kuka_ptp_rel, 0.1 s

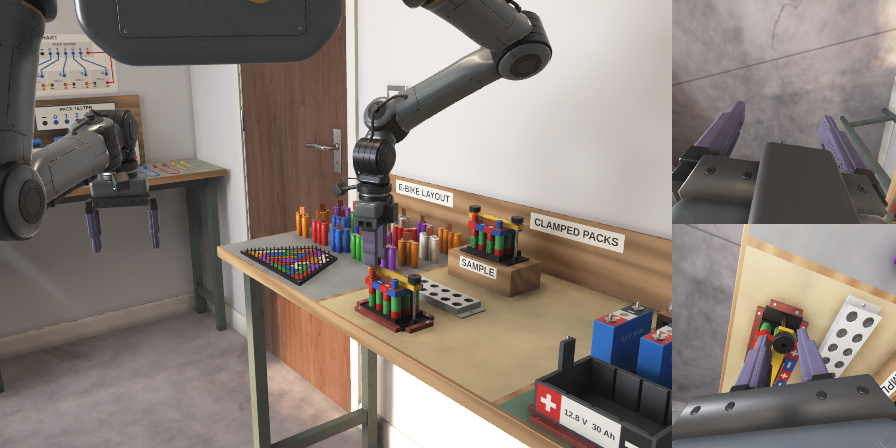R joints 42 61 -87 112 -59 -34 -103, 290 -294 109, 0 0 -100, 80 -60 0, 33. L joints -27 7 -13 130 0 -102 15, 261 187 184, 0 0 -100, 0 -100 0, 94. Torso joints 721. Base. Camera -907 2 523, 95 -17 -27, -18 -98 -2

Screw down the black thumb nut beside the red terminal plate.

R: PTP_REL {A1 0.88, A2 0.04, A3 -1.19, A4 0.06, A5 0.51, A6 0.17, A7 -11.78}
